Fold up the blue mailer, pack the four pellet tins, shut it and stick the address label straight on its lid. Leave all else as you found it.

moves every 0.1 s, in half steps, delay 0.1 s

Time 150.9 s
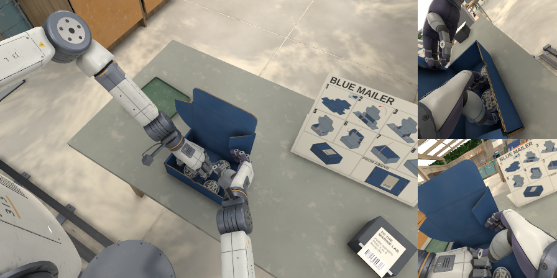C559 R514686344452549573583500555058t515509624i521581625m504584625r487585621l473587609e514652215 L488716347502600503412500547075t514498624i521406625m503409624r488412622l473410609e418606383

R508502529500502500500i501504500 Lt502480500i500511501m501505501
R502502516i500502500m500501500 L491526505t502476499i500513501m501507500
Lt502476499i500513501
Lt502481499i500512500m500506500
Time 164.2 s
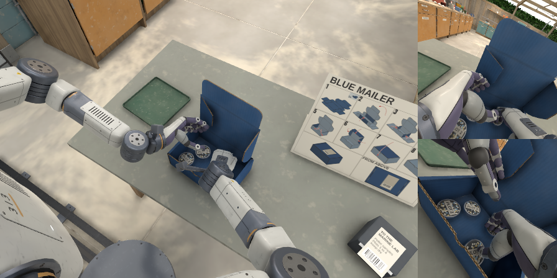C559 R508713346498600503526498597050t515514624i521580625m504579625r487580621l473582609e535626255 L497687364586551490488500401060t515491624i521416625m504416625r488415621l473413609e382641378

Le467550458
Le469550454
Le472548451
Le475546449
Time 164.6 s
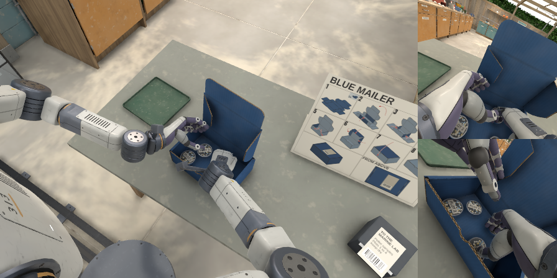C559 R508712346498600503526498597050t515514624i521580625m504579625r487580621l473582609e535626255 L497687364586551489488500401060t515491624i521415625m504416625r488415621l473413609e376649371

Rt500496500i500503500m500504500r500503500l500504500 Lt500496500i500503500m500503500r500504500l500504500e478544446
Rt500490500i500510500m500510500r500510500l500507500 L493502495t500495500i500505500m500505500r500505500l500505500e479530460
L487500490500504497500t500495500i500505500r500505500l500505500e478512482
Ri500506500 L474500480499508496500t500496500i500505500m500505500r500505500l500505500
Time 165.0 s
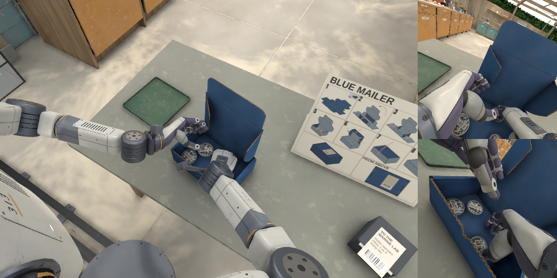C559 R508712346498600503526498597063t515508625i521586625m504586625r487586622l473588609e535626255 L496687363586551489487500401053t515487624i521419625m504419625r488419621l473417609e372657361

Rl500503499 L461500473498514494500t500496500i500504500l500503500
R498506494498500501500 L445502475497522490500t500496500i500502500m500501500
R497512487497502502500 L435502485497528487500t501489499i500505500m500502500
R496500485 L427504488496530485500t500499500i500501500m500501500
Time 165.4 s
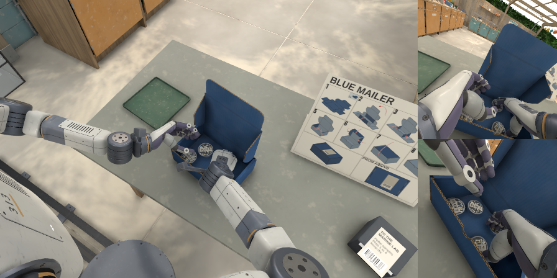C559 R508713346497600502526499597070t515505624i521589625m504590625r487590621l473591608e535626255 L487687358586546478476500403045t515483624i521423625m504423625r488423621l473421609e362655362

R496484488497500500500 L428502486494530487500
R497472492499490498500 L440494481499526488500i500498500
R496468495500482500500 L454486477507524489500
R494478492500472500500 L474478483511526489500
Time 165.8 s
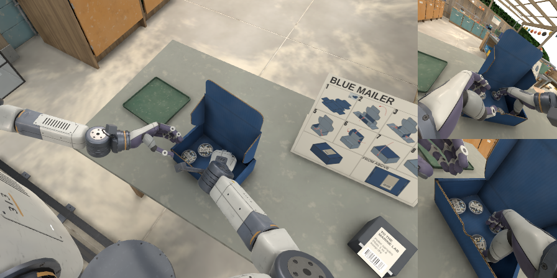C559 R507709344497600501522500597070t515505624i521589625m504589625r487590621l473592608e536624253 L473686354584538461457502410043t515482624i521424625m504424625r488423621l473421609e345649362

R494484492500464497500 L488472494513530484500
R494490492500460497500t500499500e514452514 L497468502515534483500
R494492492500460497500 L494474505516534485500
R493492491500460497500 L492474506516532485500e510560406
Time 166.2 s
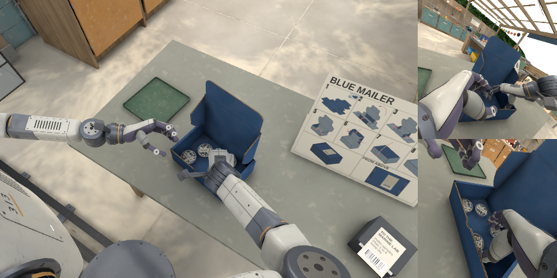C559 R506706342498600501498499600070t515504624i521589625m504589625r487590621l473592608e539616254 L471680353577534447439516422043t515482624i521424625m504424625r488423621l473421609e339651354

R494494489502460499500 L491472505516532485500e520534451
R496498488500460500500 L497464505518532484500
R497502490499460498500 L498466507516532485500
R496504488500460497500 L501464507514526489500
